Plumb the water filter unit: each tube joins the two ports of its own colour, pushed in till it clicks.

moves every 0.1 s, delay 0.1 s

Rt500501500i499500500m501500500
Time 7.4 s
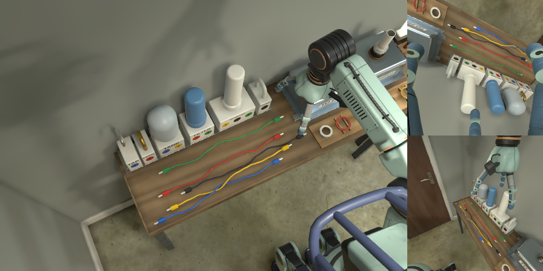C568 R566739370500600501406500466142t500418647i571541647m429541647e610698298

R500499500t500512500i490494500m510494500
R500498500
R500498500t500511500i491495500m509495500
Rt500507499i491495499m509495499
Rt500506500i491495500m509495500
Rt500505500i491495500m509495500
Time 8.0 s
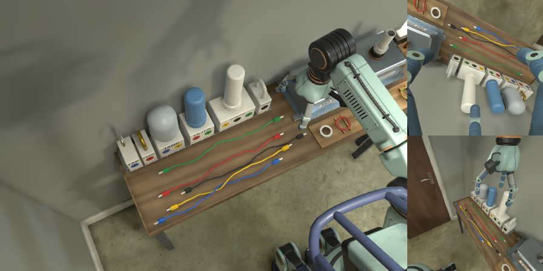C568 R566738370500600501406500466117t500433647i557533647m443533647e610698298

Rt500506500i490494500m510494500
Rt500507500i490494500m510494500
Rt500508500i490494500m510494500
Rt500508500i490494500m510494500 B500503501
Rt500508500i490494500m510494500 B499507501
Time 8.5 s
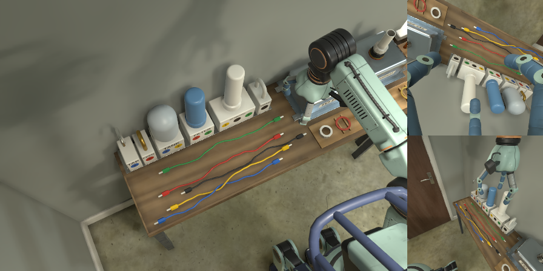C568 R566738370500600501406500466089t500443647i543525647m457525647e609698298

Rt500508500i490494500m510494500 B498511502
Rt500508500i489494500m511494500 B497515503
Rt500511500i489494500m511494500 B496519504
Rt500512500i489494500m511494500 B496523505
Rt500512500i489494500m511494500 B496527506
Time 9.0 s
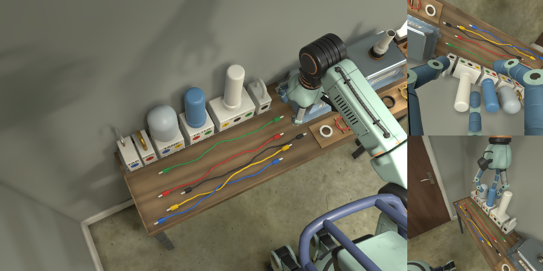C568 R556738365500600501407500464053t500459647i527516647m473516647e601698293

Rt500512500i490494500m510494500 B495530506
Rt500513500i495497500m505497500 B494532507
Rt500513500i496497500m504497500 B494533507
Rt500507500i498499499m502499499 B494535508
Rt500503498i493496497m507496497 B494537508
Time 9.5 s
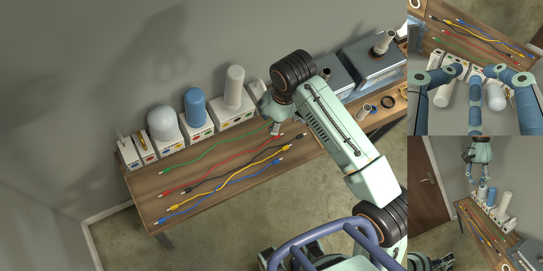C568 R538738353500600501408500462027t500477647i518510647m482510647e585698283

Rt500504500i499500500m501500500 B493537508
Rt500505498i495497498m505497498 B493537507
Rt500508497i492495496m508495496 B494536508
Rt500499500i501501500m499501500 B494535508
Rt500499502i504502502m496502502 B494534507
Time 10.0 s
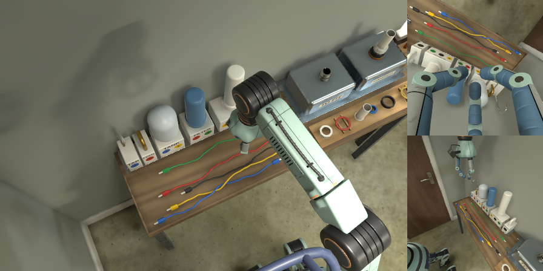C568 R518738340500600501409500459011t500483644i510506644m490506644e567698272

B494532506
Rt500500501 B495530506
B495526506
B496523505
B497519504
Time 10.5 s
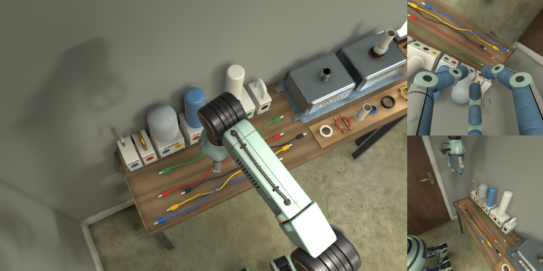C568 R503738330500600501410500457022t500481647i516509647m484509647e553698262

B497516503
B498511503
B499507502
hold
hold
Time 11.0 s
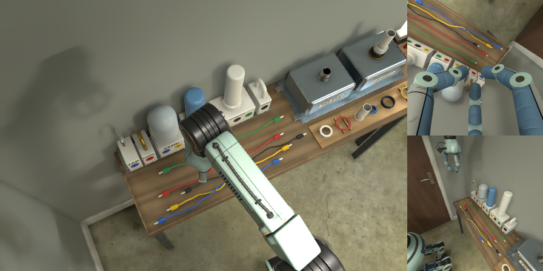C568 R497738326500600501410500456022t500481647i516509647m484509647e549698259

hold
hold
hold
R507506505499508502500
R514513510499515504500
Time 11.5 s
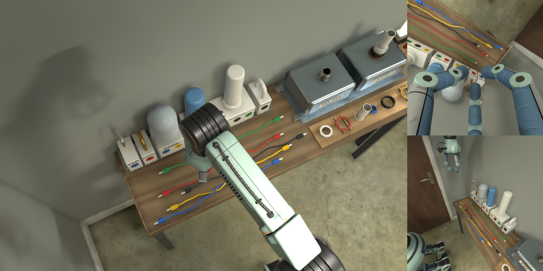C568 R498739326499600501409500458022t500481647i516509647m484509647e549698259

R516515512499518505500
R515514511498518505500
R514514511498518505500
R514514511499518505500
R515513511499518504500
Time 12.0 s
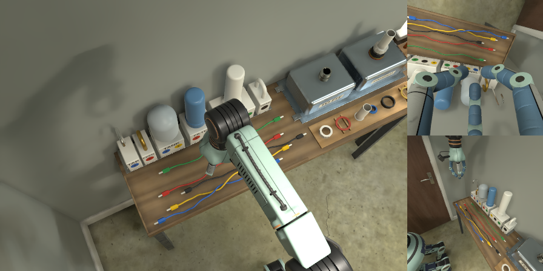C568 R506747333490599499401490491022t500481647i516509647m484509647e554697257

R514513510499518504500
R513514510499518505500
R513513510498518505500
R513512509498518505500
R513513510499518505500
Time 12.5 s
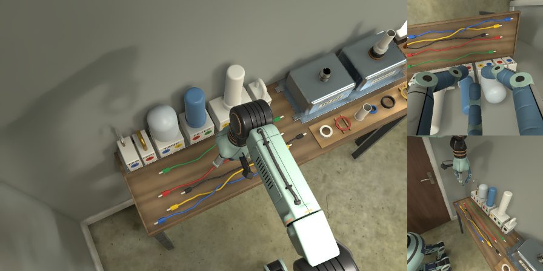C568 R514755339479598501406480529022t500481647i516509647m484509647e557696256

R513513510499518504500
R512513509498518504500
R512513509498518505500
R512512509498518505500
R512512509498517505500
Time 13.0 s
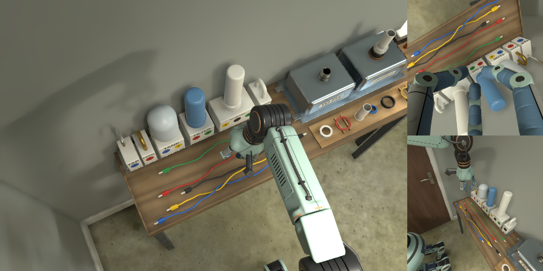C568 R520761344472596506422474557022t500481647i516509647m484509647e558696256

R511513509498517505500
R511513509498518505500
R511512509498518505500
R511512509498518505500
R511512509498518505500
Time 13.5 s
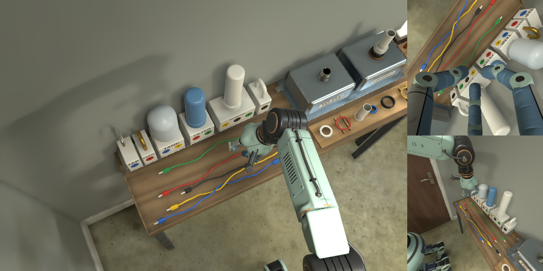C568 R526769350465593513451470582022t500481647i516509647m484509647e560696256

R511512509498518505500
R510512509498518506500
R510512508498517506500
R510512508498517505500
R510512509498518505500
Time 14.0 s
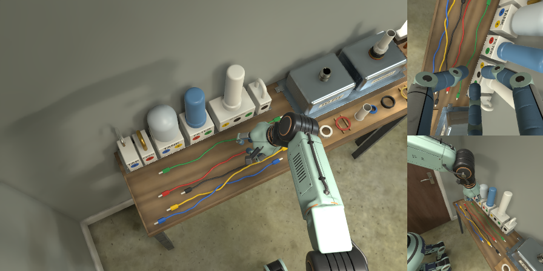C568 R532775355461590522485471594022t500481647i516509647m484509647e561696257

R510512508498518505500
R510512508498518506500
R509512508498517506500
R509512508497517506500
R509511509497517506500
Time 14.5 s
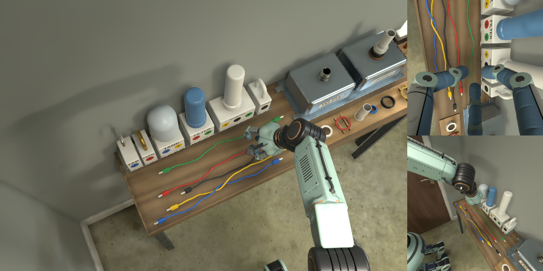C568 R537781359460587530517475595022t500481647i516509647m484509647e561696259

R509512509498518505500
R509512508498518505500
R508512508498517506500
R508512508498517506500
R508512509498518506500
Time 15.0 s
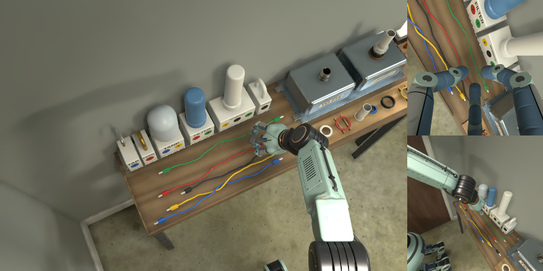C568 R542788364462584539550483585022t500481647i516509647m484509647e562697262

R508512508498518506500
R508511508498517506500
R508512508498518506500
R507512508498518506500
R507512509498517506500
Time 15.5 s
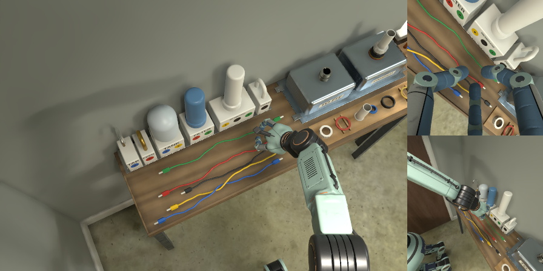C568 R547795369468581548579496561022t500481647i516509647m484509647e562699265

R507512509498517506500
R507512508498518506500
R506511508499518506500
R506511508499517506500
R507512508499517506500
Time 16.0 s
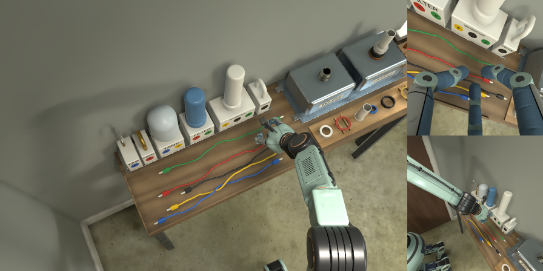C568 R551802374475580555595508531022t500481647i516509647m484509647e562701269

R507512509499518507500
R506512508499518507500
R505511508499518506500
R505511508500517506500
R505512509500517506500
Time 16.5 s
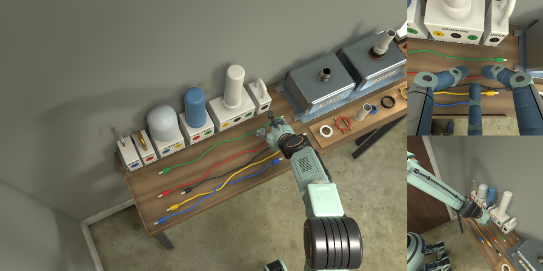C568 R554808379485578561598521498022t500481647i516509647m484509647e561703274

R505511508500518506500
R504511508500518506500
R504511508500518506500
R504511509500518506500
R504511509501517506500
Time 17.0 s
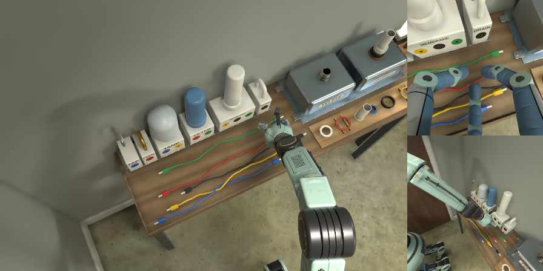C568 R557814384497577564588532466022t500481647i516509647m484509647e560707280

R503511508501517506500
R503511508501518505500
R503511508502518505500
R502510508502517506500
R502510508502517506500
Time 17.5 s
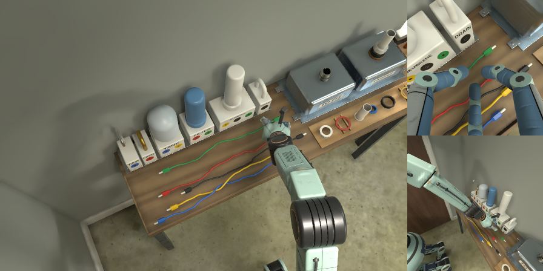C568 R559820388509576565571541442022t500481647i516509647m484509647e557712286

R502510508503518505500
R502511508503518505500
R501510508504518505500
R501511507504517505500
R501510507504517505500
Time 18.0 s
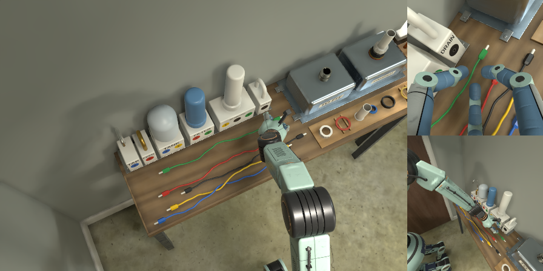C568 R561827392524573564540552425022t500481647i516509647m484509647e553718293

R501510508504518506500
R500510508504517505500
R500510507505517505500
R500510507506517505500
R500509506505516504500
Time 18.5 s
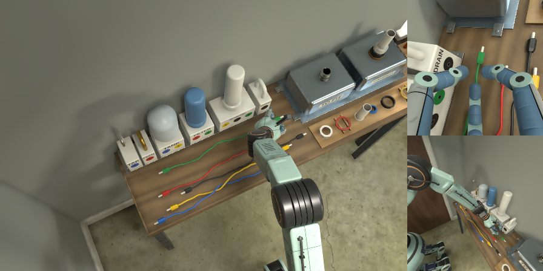C568 R561832396537571560507562422022t500481647i516509647m484509647e550725299

R499505504503510503500
hold
hold
R500504503503507501500
R499508506505514504500
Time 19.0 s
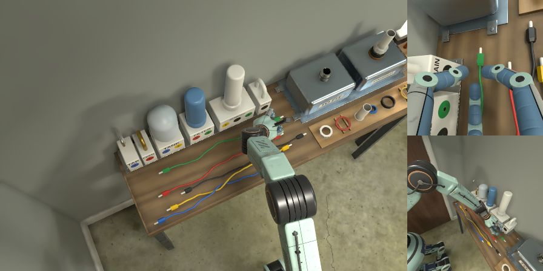C568 R561833397541570558497565424022t500481647i516509647m484509647e548729301

R499509507506516505500
R499509506507517505500
R498509506507517504500
R498508506507517504500
R498508506508516505500
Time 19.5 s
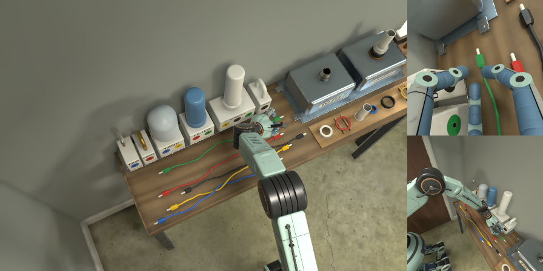C568 R561838401552568552469572438022t500481647i516509647m484509647e544738307

R498509506508516505500
R497508506508516504500
R497507506507515504500
R498504503504509503500
R500502501502503501500
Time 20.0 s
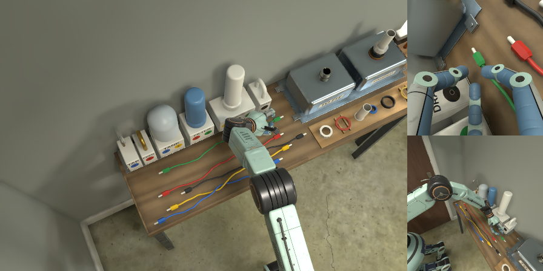C568 R560843404561566544447575461022t500481647i516509647m484509647e541747311

hold
hold
R506505502
R511511504
R512513505
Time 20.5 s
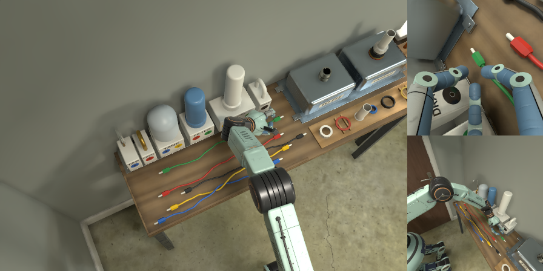C568 R562844404561565544447576462022t500481647i516509647m484509647e542749312

R509512505
R506511503
R503510501t500505500i496498500m504498500
R501507501
R501507500t500505500i495498500m504498500
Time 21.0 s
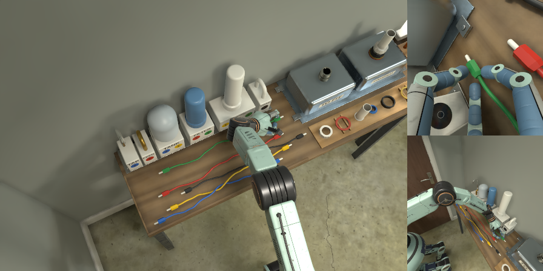C568 R565850406561565545447576462015t500484647i514506646m486506646e543753314

R501508500t500505500i495499500m505499500
R501508500t500505500i496500501m504500501
R501507500t500500499i500504501m504501501
Rt500500499m505501501
Rt500507497i493501498m506501498
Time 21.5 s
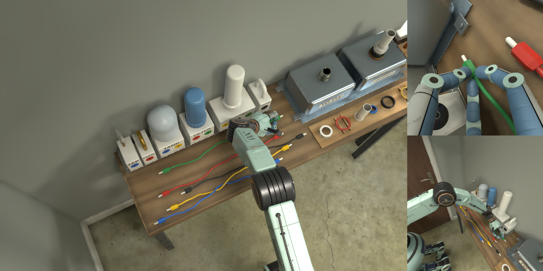C568 R565851406561565545447576462010t500484648i512502646m489502647e543754314

R502505500t500511496i491500497m508500496
R502496500
R501486500i492500497
R501472500
R500464500t500502499
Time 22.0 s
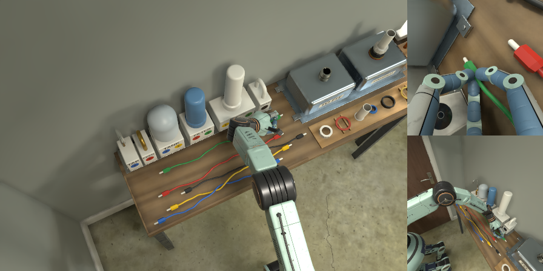C568 R565845406561565545447576462003t500493645i509504646m490503646e544749312

R500476500
hold
R500500500
hold
hold
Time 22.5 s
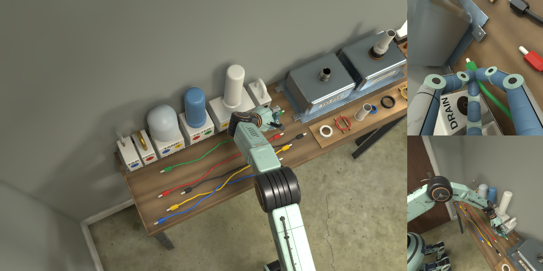C568 R565839406561565544447576462003t500492644i509504646m490503646e544745311

hold
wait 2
R489488484499493498500
R477475469498486495500
R474468462499484494500
R476470464499483494500
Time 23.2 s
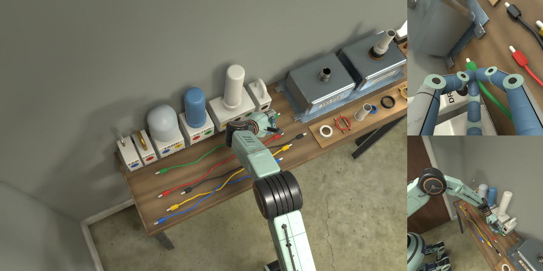C568 R557830395557562554459578453003t500492644i509504646m490503646e542731301

R480471468498483494500
R484472471499483494500
R489475476499483493500
R492478482499483493500
R497482489500483494500
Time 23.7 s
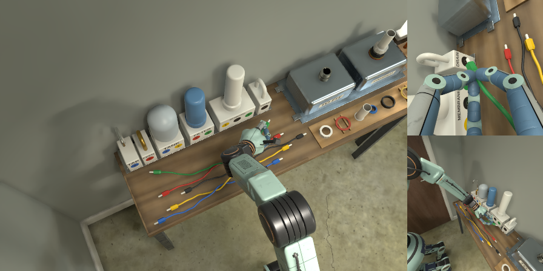C568 R549814381542556571490581442003t500493644i509504646m490503646e544714285

R501488494500483494500
R504495500501483493500
R505501504501483493500
R506507508501483493500
R505512510502483493500
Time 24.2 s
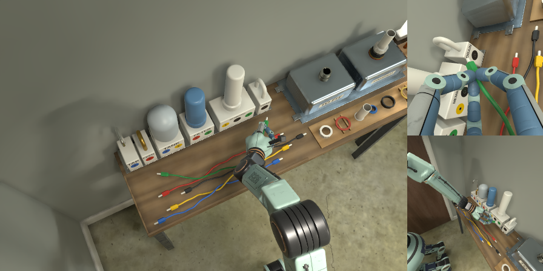C568 R550814383523551583519581445003t500493644i509504646m490503646e549710282

R503517512503483494500
R502521512503483494500
R500524512503483493500
R498526512503482493500
R496528511504482494500
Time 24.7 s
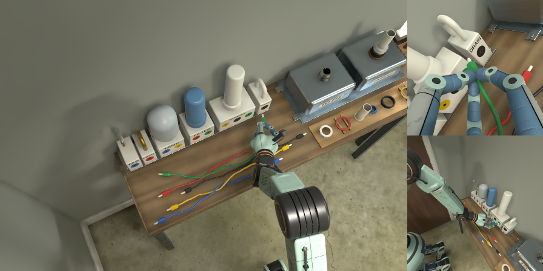C568 R550826389501544590545580460003t500493644i509504646m490503646e552719294

R494529511504482494500
R492529510505483494500
R492529508505484495500
R495518505503489497500
hold
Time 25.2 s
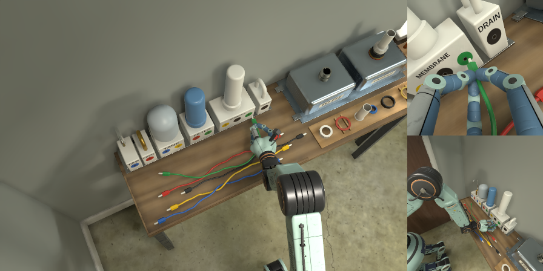C568 R546839394482539590560577479003t500493644i509504646m490503646e556733306

hold
hold
R499501500504498502500
R498502500507496504500
R498501502505497503500
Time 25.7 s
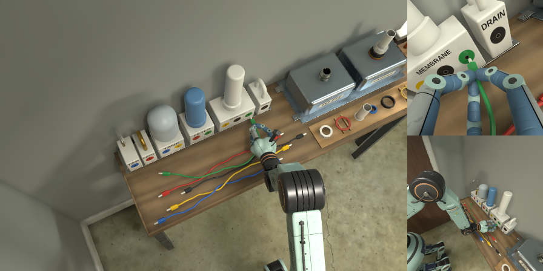C568 R545839394477533592558580486003t500493644i509504646m490503646e557736308

R498500505
R497500506
R497500506
hold
R499500501
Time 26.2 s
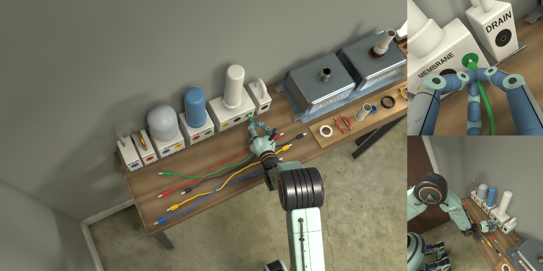C568 R544839396477532592558581487002t500493644i509504646m490503646e557737309

hold
Rt500502499m508498496
R500500501t500503499i492497496m509497496
R500499503t500504498i491496495m510497494
R500499505t500504498i490496495m511496494
R498499509t500501500i494498497m507498497
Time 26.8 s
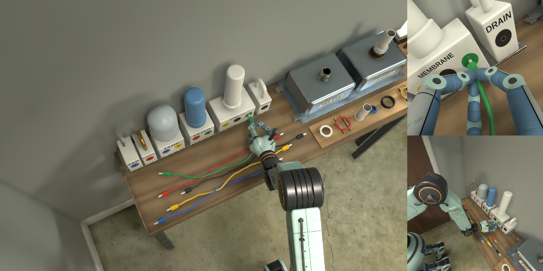C568 R544839396477532592558581487002t500493644i509504645m490503646e557737309

R496499512
R494499514
R493498516
R491499519
R491500520
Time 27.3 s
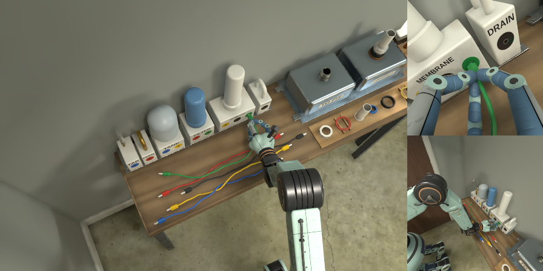C568 R543839400477533592558580486003t500494644i510505645m491505645e556738309

R492499519
R493500517
R495500512
R498500506
R501500501
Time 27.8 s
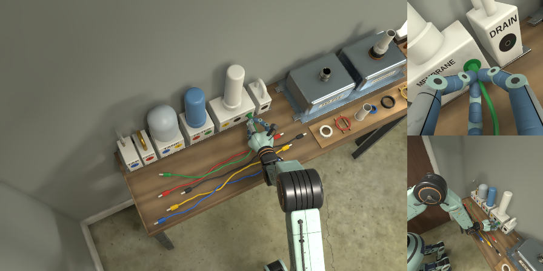C568 R543839399477533592558580486003t500494644i510506645m491506645e556738309

R503500496
R502500496
Rt500502499i492497496m508497496
Ri491496496m509496495
Rt500504498i490496495m510496494
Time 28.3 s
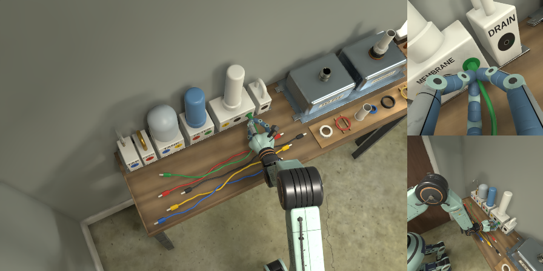C568 R543839399476532592558581487002t500493645i509504646m490503646e557738310

Rm511496494
Rt500500499i494498496m507498496
Rt500493501i502503499m499503499
Rt500488502i507506501m494506500
Rt500489502i508506501m493506500
Ri507505501m493506501
Ri503502500m496502500
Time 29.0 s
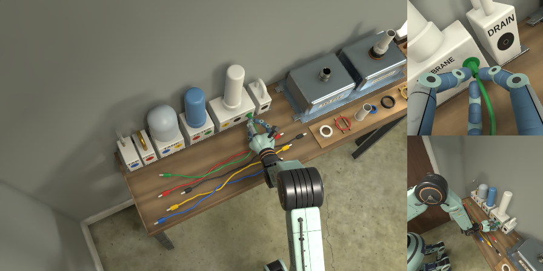C568 R544839398477532592558581487021t500482647i516509647m484509646e557738309

Rm499501500
hold
hold
R500498499
R498492494
R496486489
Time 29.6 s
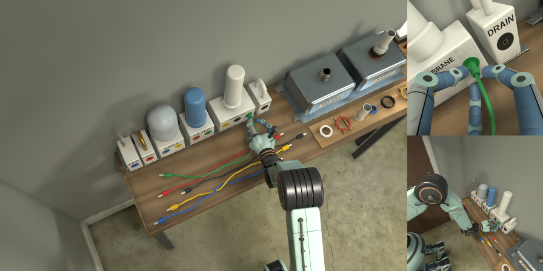C568 R544838398477532592558581487023t500481647i517510646m483510646e557736308

R498482484
R502481482501499497500
R503488489505493480500
R501495497509487463500
R500500500511484455500
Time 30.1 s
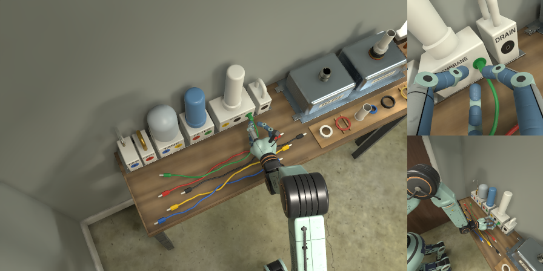C568 R544830391477532592579561499023t500481647i517510646m483510646e557728303

R500500500512483454500
R500500500512483454500
R500500501512484454500
R500500501512484454500
R498499498511484457500
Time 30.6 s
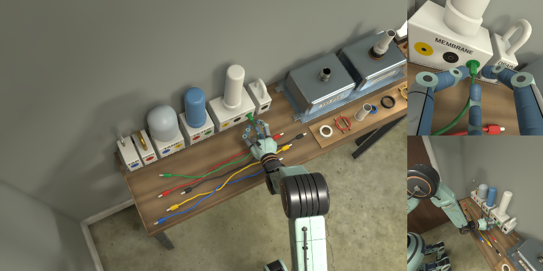C568 R544830391476531592592475532023t500481647i517510646m483510646e557729303

R491496490506483473500
R483492482500482489500
R479492477497482497500
R477494476496482498500
R478496478497482497500
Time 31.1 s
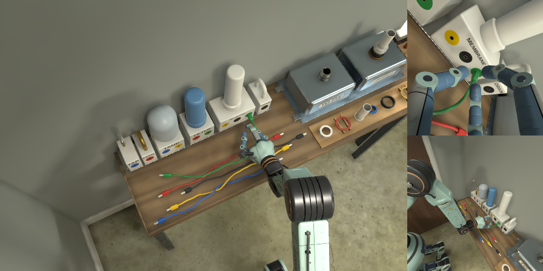C568 R535827382459536584569452554023t500481647i517510646m483510646e559723299

R480497481498482497500
R481499481498482496500
R480499480498482496500
R479500479498482496500
R479500479499481496500
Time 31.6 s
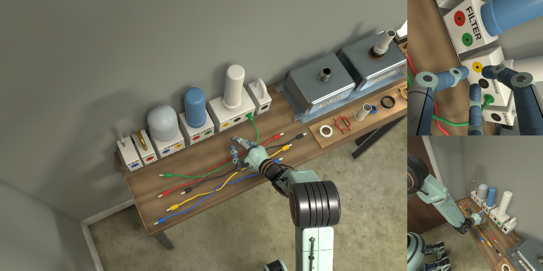C568 R523826370437543565543450575023t500481647i517510646m483510646e560719296

R479499479499481496500
R479499479498482496500
R478500479498482495500
R477500479499482495500
R477500479499482496500
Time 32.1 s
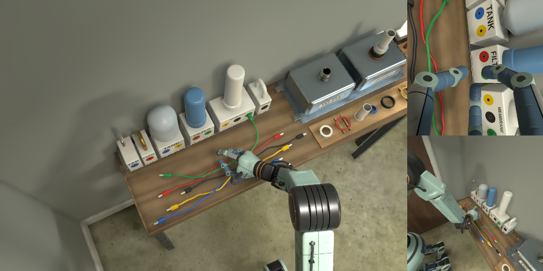C568 R511826358423550539510449586023t500481647i517510646m483510646e558717293

R478499479499482496500
R478499480499482496500
R478499480498482496500
R477500479498482495500
R477500479499482495500
